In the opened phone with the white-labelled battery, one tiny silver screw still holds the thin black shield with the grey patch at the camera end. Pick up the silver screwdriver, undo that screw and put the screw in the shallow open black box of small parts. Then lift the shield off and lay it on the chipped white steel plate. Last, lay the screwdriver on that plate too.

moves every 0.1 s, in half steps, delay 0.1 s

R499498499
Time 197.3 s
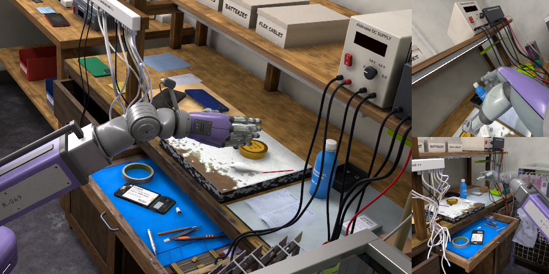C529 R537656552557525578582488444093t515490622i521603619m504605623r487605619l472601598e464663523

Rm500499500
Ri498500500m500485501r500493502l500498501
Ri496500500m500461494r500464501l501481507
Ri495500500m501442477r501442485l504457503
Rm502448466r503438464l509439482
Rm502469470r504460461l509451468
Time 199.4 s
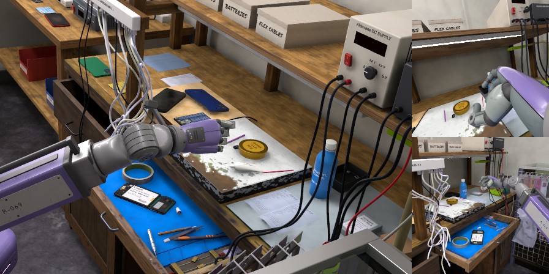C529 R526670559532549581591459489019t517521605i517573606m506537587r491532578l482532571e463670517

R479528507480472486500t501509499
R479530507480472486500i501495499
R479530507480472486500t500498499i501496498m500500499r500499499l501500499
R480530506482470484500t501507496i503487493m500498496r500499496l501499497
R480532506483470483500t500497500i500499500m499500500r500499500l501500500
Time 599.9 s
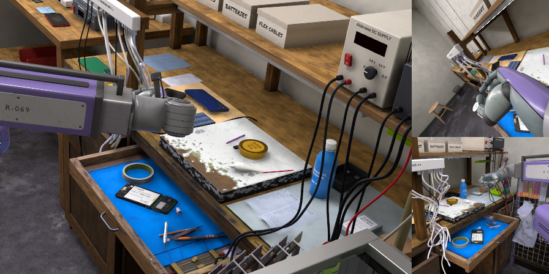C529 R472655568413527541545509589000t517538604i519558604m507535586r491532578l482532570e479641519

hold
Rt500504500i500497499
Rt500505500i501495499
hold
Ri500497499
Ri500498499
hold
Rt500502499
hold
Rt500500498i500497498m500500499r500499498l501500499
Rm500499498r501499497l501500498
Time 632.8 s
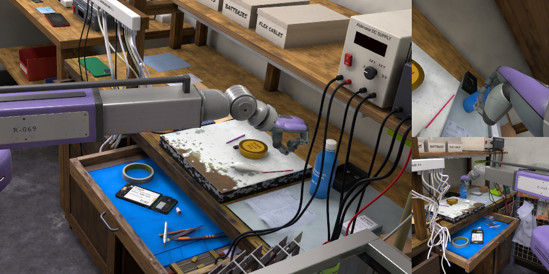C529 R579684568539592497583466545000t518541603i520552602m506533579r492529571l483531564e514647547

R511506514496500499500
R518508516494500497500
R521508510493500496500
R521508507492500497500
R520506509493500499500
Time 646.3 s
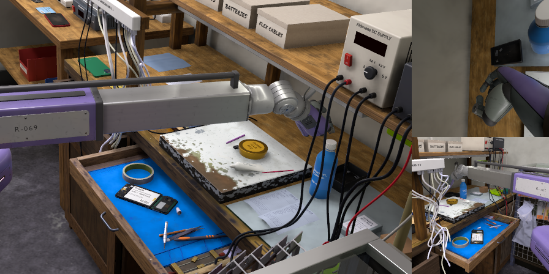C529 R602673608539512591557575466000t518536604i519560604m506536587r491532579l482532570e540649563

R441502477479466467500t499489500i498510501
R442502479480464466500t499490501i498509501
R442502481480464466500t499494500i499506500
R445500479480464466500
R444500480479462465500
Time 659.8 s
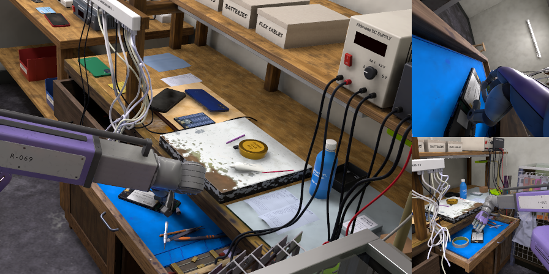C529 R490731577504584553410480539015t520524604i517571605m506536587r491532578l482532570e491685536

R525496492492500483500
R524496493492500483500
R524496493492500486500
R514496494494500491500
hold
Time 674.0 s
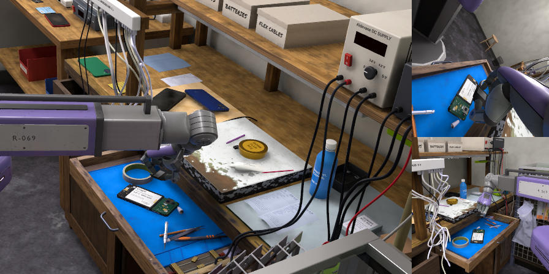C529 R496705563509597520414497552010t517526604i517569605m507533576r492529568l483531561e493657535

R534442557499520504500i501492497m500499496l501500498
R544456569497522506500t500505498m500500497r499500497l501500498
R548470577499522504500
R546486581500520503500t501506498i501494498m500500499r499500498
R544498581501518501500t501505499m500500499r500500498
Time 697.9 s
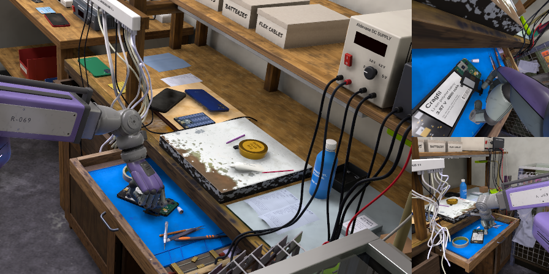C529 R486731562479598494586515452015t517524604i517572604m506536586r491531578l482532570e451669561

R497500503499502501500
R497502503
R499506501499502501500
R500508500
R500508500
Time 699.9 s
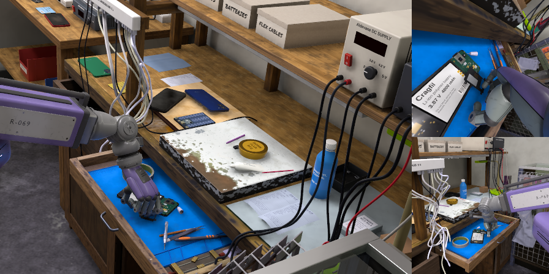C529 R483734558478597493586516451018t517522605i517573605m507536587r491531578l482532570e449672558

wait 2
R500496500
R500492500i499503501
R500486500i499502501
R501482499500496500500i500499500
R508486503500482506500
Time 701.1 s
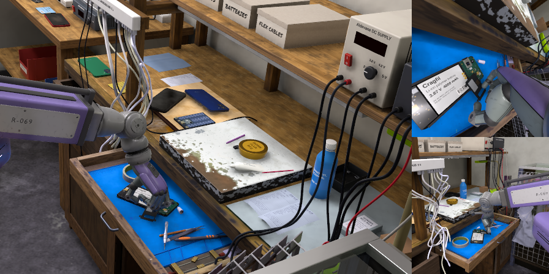C529 R487730560470594485595527482019t517522605i517574606m507536587r491531578l482532570e454668556

R511494503506448514500
R508494503506450511500
R506496503506450511500
R504496501508450511500
R503498500510450510500
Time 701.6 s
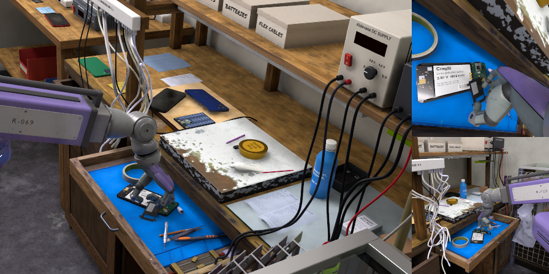C529 R489729560468591475589538525019t517522605i517574606m507536587r491531578l482532570e460666551

R501498499508450509500
R500498500508450509500
R500496500510450507500
R497496500511452506500
R496498499511450506500
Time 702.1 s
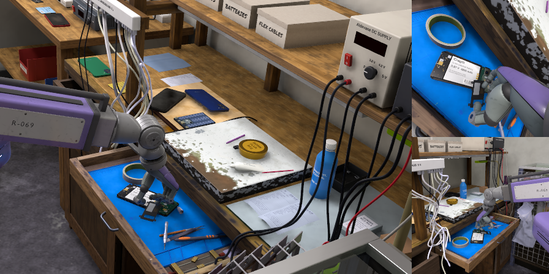C529 R490729561474592469566540563019t517522605i517574606m507536587r491531578l482532570e464665546

R497498497511450503500
R499498499511450503500
R497498497511450503500
R497500497510450501500
R497500497511450500500
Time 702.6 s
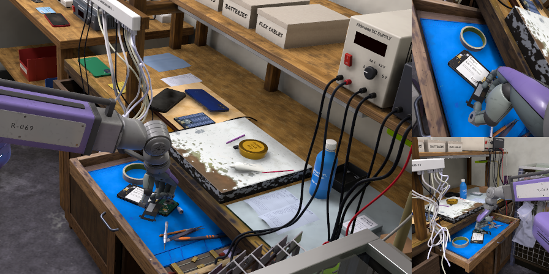C529 R489729560485594469531534589019t517522605i517574606m507536587r491531578l482532570e469666541

R497498497511450500500
R500498497513450499500
R500498497513448499500
R499500496513448499500
R499498496513450499500
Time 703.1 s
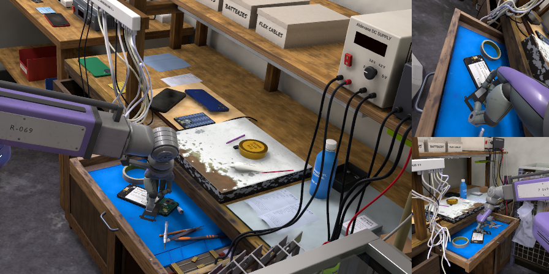C529 R490729560499597475489524596019t517522605i517574606m507536587r491531578l482532570e473667538

R500498497513450499500
R500498497513448499500
R500498497513450499500
R500496497513450499500
R501496496513450499500
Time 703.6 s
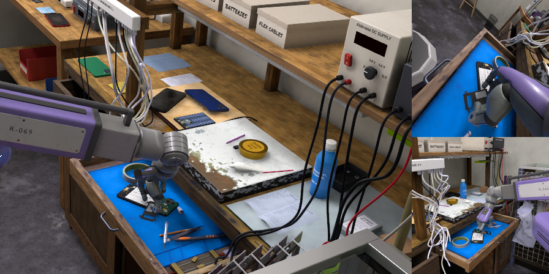C529 R490729560509599489448515584019t517522605i517574606m507536587r491531578l482532570e479668537

R501496496514450500500
R501498496516450501500
R500498497516452501500
R501498496516454501500
R501498496514456503500
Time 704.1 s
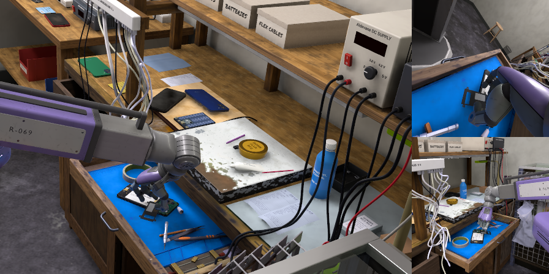C529 R491729560511599506417505556019t517522605i517574606m507536587r491531578l482532570e486670538

R501502496513458504500
R500508497511464503500
R500514497507476501500
R500518497
R499514499501496501500
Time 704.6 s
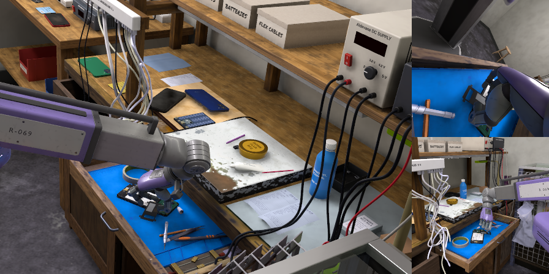C529 R491731560505598518404499529019t517522605i517574606m507536587r491531578l482532570e493673539

hold
R499498499500500500500
hold
hold
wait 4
R499504499500500503500
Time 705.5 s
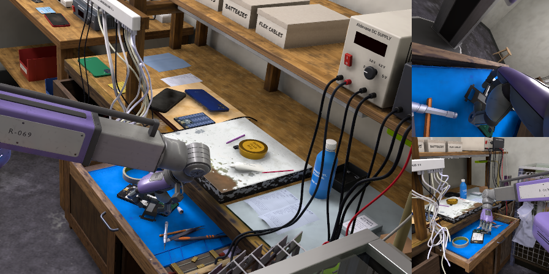C529 R491732560504598518404499529019t517522605i517574606m507536587r491531578l482532570e493675540

R500510500
R501512499500498503500
R500510500
R499506499500500500500
R499504499
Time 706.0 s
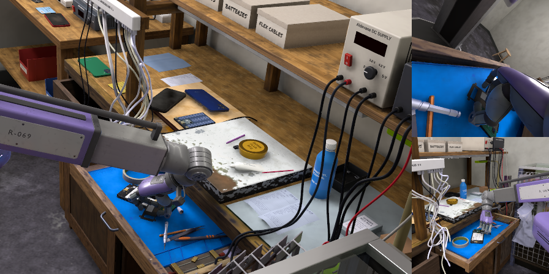C529 R491735560502598518404497528019t517522605i517574606m507536587r491531578l482532570e495677540

hold
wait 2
Rt500503499i500496499
Rt501507499i501494499
Rt501505500
Ri501495500
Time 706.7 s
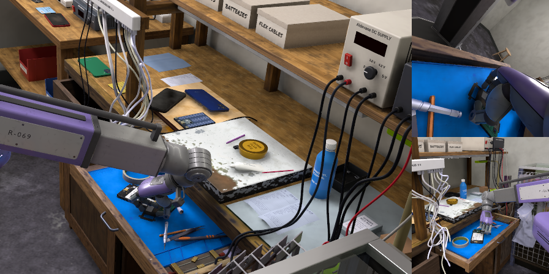C529 R491735560503598518404497528013t517526604i517570605m507536587r491531578l482532570e494678540

Rt499497500i500496500
Rt499498500i500499500
Rt499501499i500498499m500499497r500499497l501499498
Rt500502499i500498499m500498496r500499496l502499496
Rt501504499i501496499m500498496r500499496
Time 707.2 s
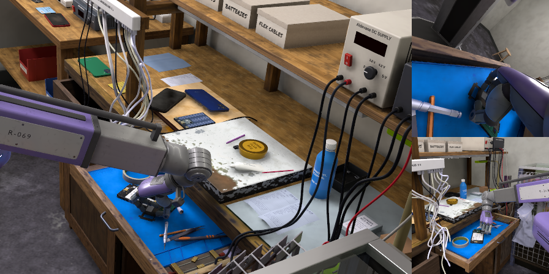C529 R491735560503598518404497528012t517525604i517568605m507536585r491531577l482532569e494678540

Rm500498496r500499496l502499496
Rt500503499m500498496r500499496l501499496
Rm500499496r500499496
Rm500499496r500499496
Rr500500496l501501498
hold
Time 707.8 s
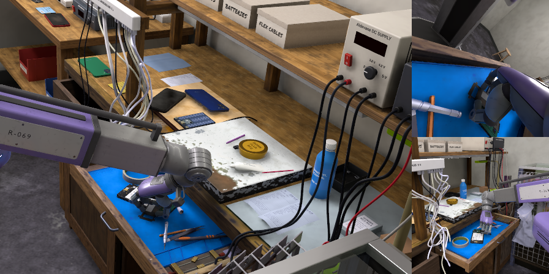C529 R491735560502598518404497528010t517526604i518568605m507533578r492529571l483530562e494678540

Rm500501498r500500497
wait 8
R499498499
R499496499
R499494499
R499492499
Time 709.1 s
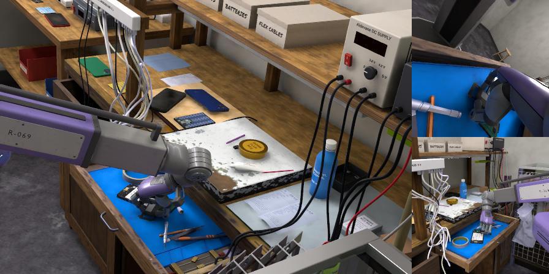C529 R491735560502598518404497528010t517526604i518568606m507533576r492529569l483531561e494678540

R499490499
R500488500
R500486500
R499486499
R499490499
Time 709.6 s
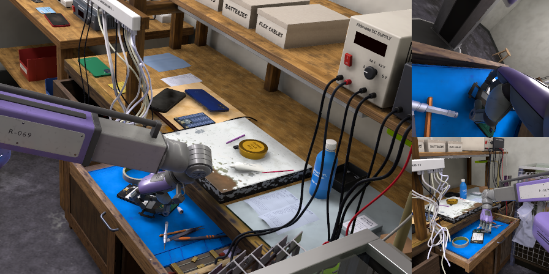C529 R491732560503598518404497528010t517526604i518568606m507533576r492529569l483531561e494676540

hold
hold
hold
R499488499
R499476499
R500454500500504500500
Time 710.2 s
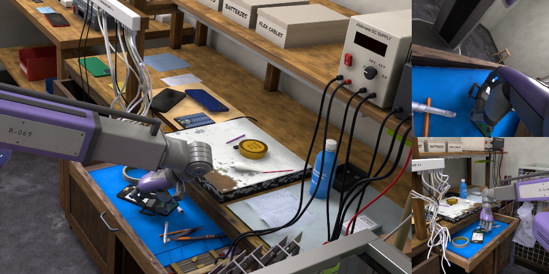C529 R491730560503598518404497528010t517526604i518568606m507533576r492529569l483531561e494674540

R501438501500510500500
R507428504500518500500
R508426506500524500500
R511428506500528500500
R511428509500530500500
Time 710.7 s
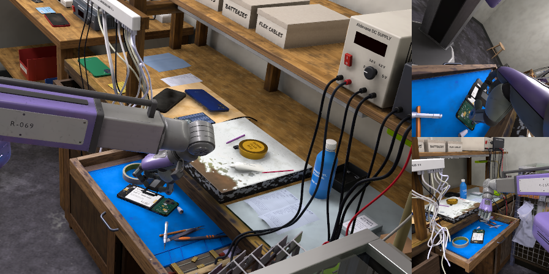C529 R492714561505598517409498541010t517526604i518568606m507533576r492529569l483531561e493662538

R514428511501532501500
R514432517501534501500
R521446530500534500500
R525460545499536501500
R531476557500536503500
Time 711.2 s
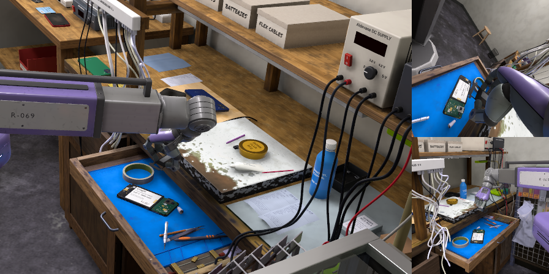C529 R497698567509599514424497565010t517526604i518568606m507533576r492529569l483531561e492648536

R532484561500534503500
R532490564499534504500
R534492565497534503500
R535494564497530503500
R537496562499528504500
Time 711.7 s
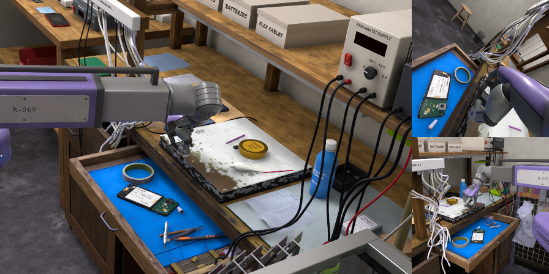C529 R506695582509599509447497585010t517526604i518568606m507533576r492529569l483531561e495645546

R537502562499524504500
R538506561499522504500
R534510554500518503500
R528512545500516503500
R518518527
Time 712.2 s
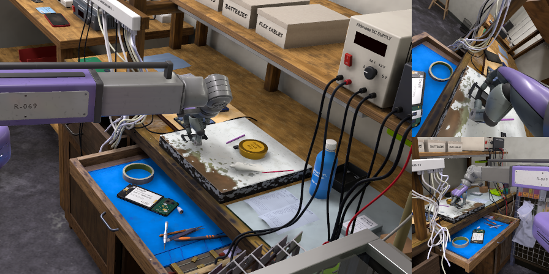C529 R515696597506600506465497594010t517526604i518568606m507533576r492529569l483531561e502645558

R508524514500504500500
R501526504500502500500
R499522499
hold
R499502499
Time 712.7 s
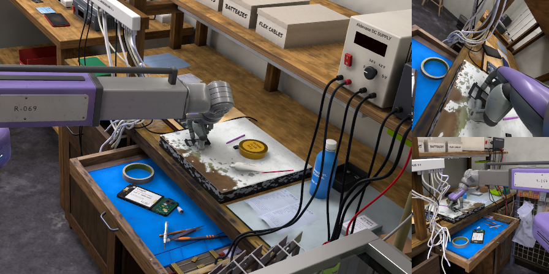C529 R517702600505600505468497595010t517526604i518568606m507533576r492529569l483531561e504650562

hold
hold
hold
R499502499
R499504499
hold
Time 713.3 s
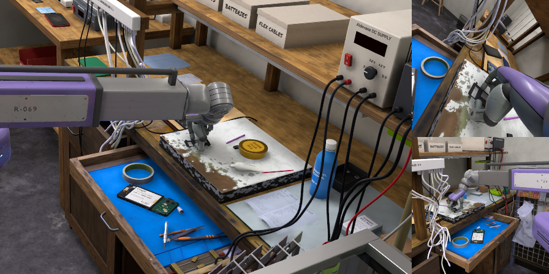C529 R517703600505600505468497595010t517526604i518568606m507533576r492529569l483531561e504651562

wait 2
Rt499501500i500497499
Rt500499500i500500499r500500501
Ri500501500r500500501
Rr500500499
Rt500499500i500502501r500500499
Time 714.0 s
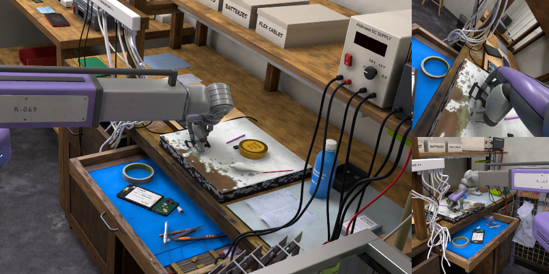C529 R517703600505600505468497595011t517525604i518568605m507533576r492529570l483531561e504651562

Rt499496501i499505500m500501505r500501503l499500502
Rt499495501i499506500m500502508r500502504
Rm500502508r499502506l500499506
Rm500502506r499501505l500501508
hold
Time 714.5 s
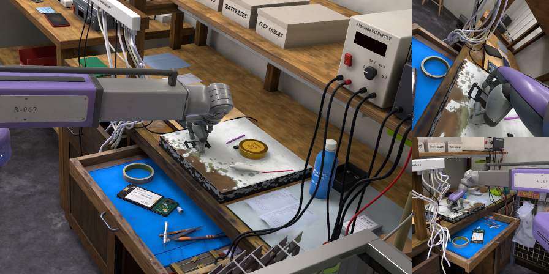C529 R517703600505600505468497595019t516521605i517575606m507535583r492531574l483531563e504651562

Rm500501502l500501503
Rl500501502
hold
R499496499m499500501
R499492499t501501500
R499486499m500500501
R499480499t500501500
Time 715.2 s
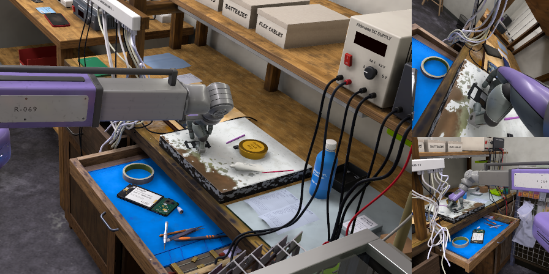C529 R517703600505600505468497595021t516520605i517575606m506536586r491531578l482532569e504651562

R499474499
R499476499
hold
hold
hold
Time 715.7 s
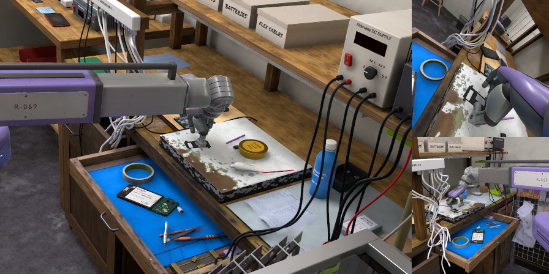C529 R517698600505600505468497595020t517521605i517575606m507536587r491531578l482532569e503647562

R499490496t500503499i500496500
R497484492500496500500t501506499i501494500
R492490477499488499500t501509499
R486502460496480496500t501503499i501494499
R480512443493472496500i500495499
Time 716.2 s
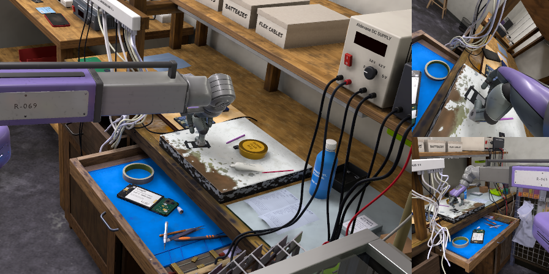C529 R516697597506600505463498593011t517528604i518570606m507536587r491531578l482532569e504646561

R479518436493468496500t500499500
R479518433493466496500t500502500
R478518432492466497500t500504500i500499500
R479514433493466499500t500504498i501494498m500499498r500500498l500500501
R482514436493466499500t499500500i500499500m499500500r501500500
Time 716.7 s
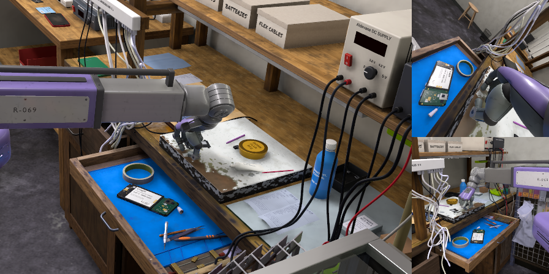C529 R511702581509600501439505579006t518530604i518565605m507536587r491531578l482532569e503648553

R486514441493468499500t500502499i500497499r500500499
R486516443492470497500t500500501i500503501m500501501r501500500
R489522446492472497500r500500499
R487526448492470497500
R489532449492470497500
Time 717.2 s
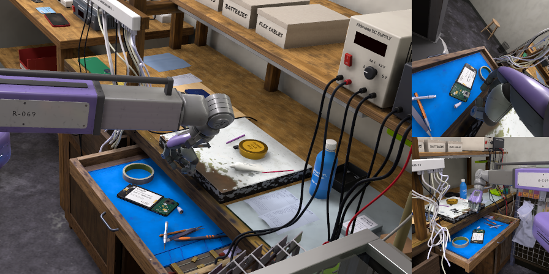C529 R508707567511599498420510559005t517531604i518565605m506537587r492531578l482532570e502651547

R490536448490470496500
R490540445490470496500
R489542443490468496500
R489538441490466496500
R488536439489466497500
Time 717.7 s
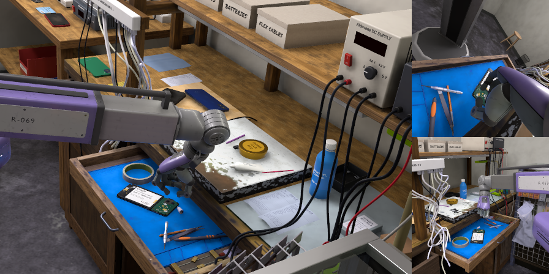C529 R505717553516599494408517535005t517531604i518565605m506537587r492531578l482532570e501658543

R489534438490466499500
R490532439492466497500
R492530443492468497500
R492528452492474497500
R494528469494484500500
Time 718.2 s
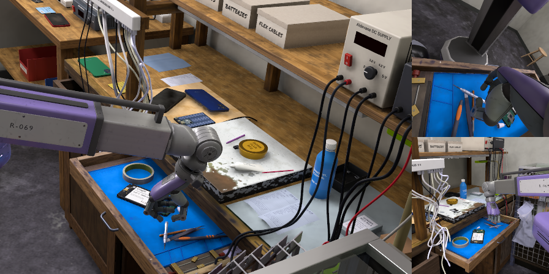C529 R503725538520598492402520505005t517531604i518565605m506537587r492531578l482532570e497665538

R497526486497494500500
R500516497
hold
hold
hold
R500508497500498500500
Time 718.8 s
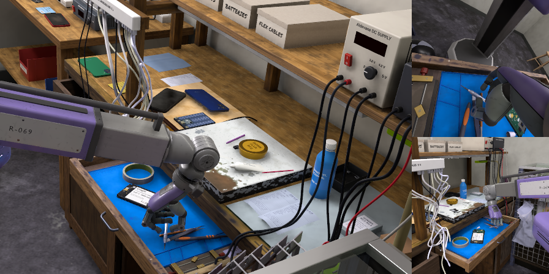C529 R503730536520598491402520500005t517531604i518565605m506537587r492531578l482532570e496669537

R500518497500496500500
R500520497500496500500
R499516499
R499512499
R499510499
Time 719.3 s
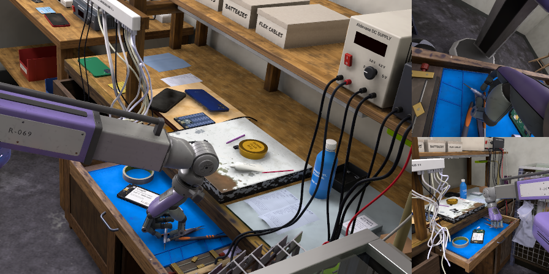C529 R503734535520598491402520498005t517531604i518565605m506537587r492531578l482532570e496673537

hold
hold
hold
Rt500502500i500499500
Rt500505500i500495499
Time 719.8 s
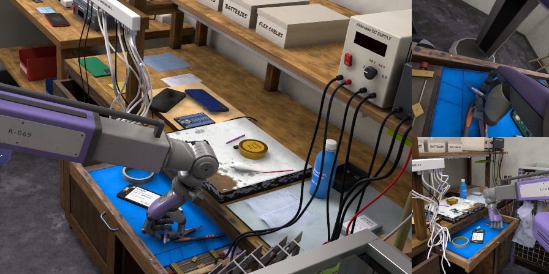C529 R503735535520598491402520498005t517531604i518565605m506537587r492531578l482532570e496674537

hold
Ri500495499
Ri501496499
Rt500501500i501496499
Rt500502500i501496499
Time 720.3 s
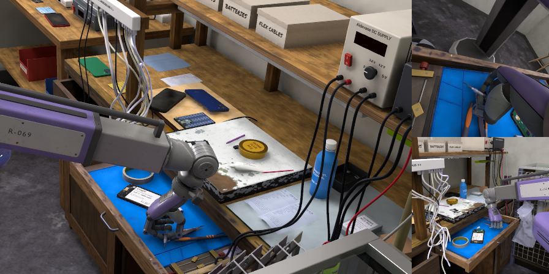C529 R503735535520598491402520498000t517536604i519559604m506537587r492531578l482532570e496674537

Ri500496499
Rt500501499i500499500m500499499
Rt500503497i500498498m500498496r500499497l501500498
Rt501505496i501496497r500499496l502499496
Ri501496498m500498496r500499496
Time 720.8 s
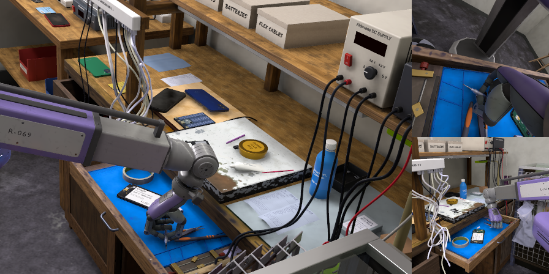C529 R503735535520598491402520498000t517537604i519556603m506535585r492531577l482532569e496674537

Rt501505498i501495498m500498496r500499496l502499496
Rm500498496r500499496l501499496
Rm500499496r500499496l501499496
Rm500499496r500499496l501499496
Rm500499496r500499496l501500497
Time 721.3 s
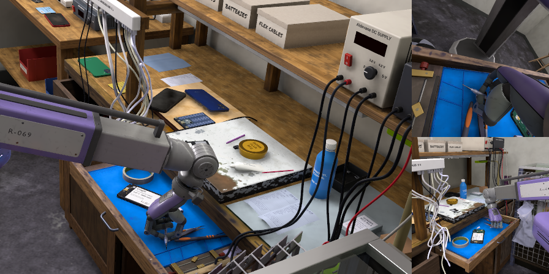C529 R503735535520598491402520498000t518538604i520556603m507533579r492530571l484530562e496674537

Rm500499496r500499496
Rm500499496r500499496l500501498
Rm500499496r500499496
hold
Rm500500497r500500497l500501499
hold
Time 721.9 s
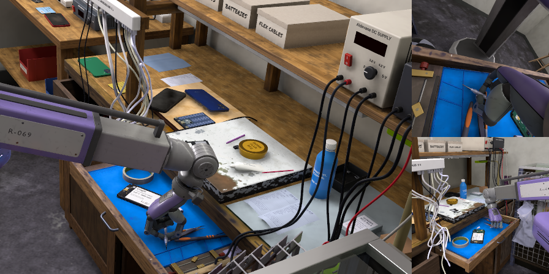C529 R503735535520598491402520498000t518538604i520556603m507531572r492528566l483531558e496674537

R500496500
R500492500m500501499r500501498
R499490499
R499488499
R499486499
R499486499
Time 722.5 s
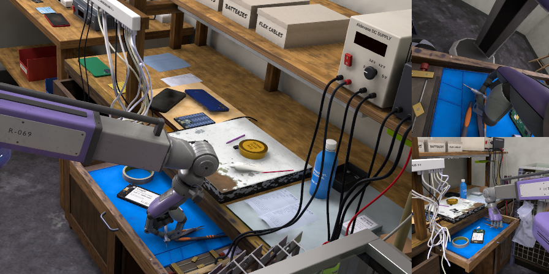C529 R503734535520598491402520498000t518538604i519556603m507533570r492529564l483531557e496673537

hold
hold
hold
R499488499
R500472500
